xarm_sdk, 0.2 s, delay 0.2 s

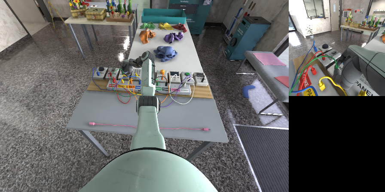R 799 247 65, -28 49 -82, 85 52 2, 1, tips 22 41 129, 24 68 132, 8 55 75, -14 52 67. Base. Camera 106 9 678, 63 7 -77, 11 -99 0
arm.set_servo_cartesian([799.4, 247.2, 64.5, 178.7, -34.7, 122.0])
arm.set_gripper_position(8)
arm.move_thumb(21.7, 41.1, 129.2)
arm.move_index(24.2, 68.0, 132.2)
arm.move_middle(8.0, 54.6, 75.0)
arm.move_ring(-13.6, 51.8, 67.3)
base.move(0.0, 0.0, 0.0)

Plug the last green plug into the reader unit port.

arm.set_servo_cartesian([799.4, 247.1, 60.4, 178.7, -34.6, 122.0])
arm.set_gripper_position(0)
arm.move_thumb(23.4, 50.2, 125.1)
arm.move_index(26.2, 57.9, 126.3)
arm.move_middle(8.0, 54.7, 74.9)
arm.move_ring(-13.6, 51.9, 68.0)
base.move(0.1, 0.0, 0.0)
